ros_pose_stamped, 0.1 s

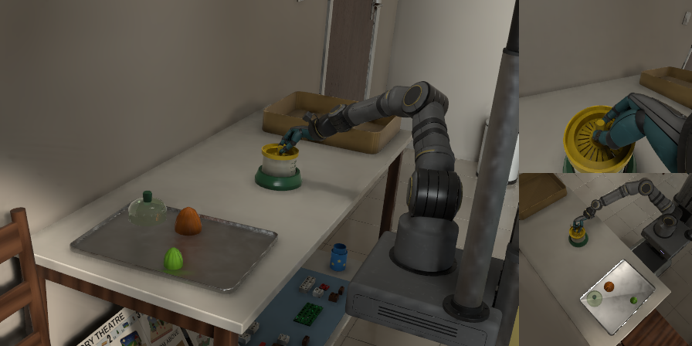R 564 -357 104, 53 42 -74, 64 -77 2, 4, tips 13 28 104, 13 52 105, 6 38 53. Base. Camera -130 1354 782, 38 -85 -38, -90 -43 6
pose: {position: {x: 0.5644, y: -0.3569, z: 0.1040}, orientation: {x: -0.876, y: -0.317, z: -0.344, w: 0.116}}
gripper: {position: 0.0040}
thumb: {thumb_x: 0.0130, thumb_y: 0.0284, thumb_z: 0.1042}
index: {index_x: 0.0129, index_y: 0.0521, index_z: 0.1050}
middle: {middle_x: 0.0058, middle_y: 0.0378, middle_z: 0.0530}
base: {forward: 0.0000, left: 0.0000, turn_left: 0.000}

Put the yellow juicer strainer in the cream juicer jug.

pose: {position: {x: 0.5648, y: -0.3564, z: 0.1037}, orientation: {x: -0.876, y: -0.317, z: -0.344, w: 0.116}}
gripper: {position: 0.0083}
thumb: {thumb_x: 0.0127, thumb_y: 0.0252, thumb_z: 0.1045}
index: {index_x: 0.0128, index_y: 0.0552, index_z: 0.1054}
middle: {middle_x: 0.0058, middle_y: 0.0379, middle_z: 0.0529}
